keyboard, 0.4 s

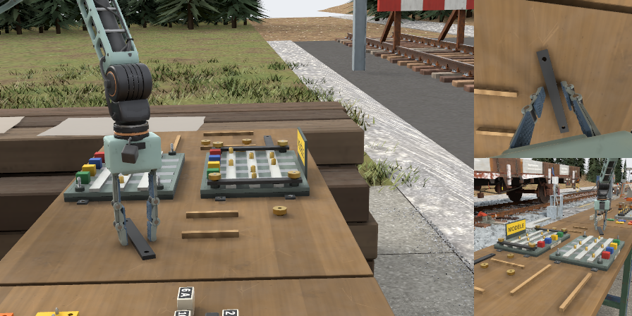R -198 415 1146, 0 100 -1, -93 -1 -37, 42. Base. Camera 439, -1 24 97, 100 2 0

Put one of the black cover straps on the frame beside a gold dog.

> f2 x28
